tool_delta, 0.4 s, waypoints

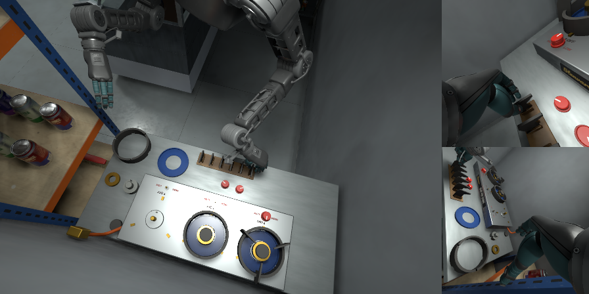R -371 623 474, -28 91 -30, 44 -15 -88, 96, tips 15 -12 123, 21 106 124, 4 106 125, -13 107 122. L 169 839 289, -1 100 0, -96 -1 27, 15, tips 15 -32 125, 24 -62 126, 6 -61 125, -10 -40 66. Base. Camera 917, 4 91 41, 100 -4 0

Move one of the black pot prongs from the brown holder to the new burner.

R500500500 L500499519500500500485t500490500i500511500m500509500r500500501 B500500500
